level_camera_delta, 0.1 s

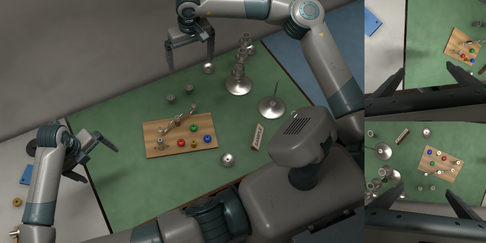R -21 1102 967, 0 100 0, -93 0 -38, 128. L -324 1217 654, 26 95 19, 72 -32 62, 128. Base. Camera 1388, -4 83 55, 100 5 0

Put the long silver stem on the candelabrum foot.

R500500500 L529503538502500494500 B500500500
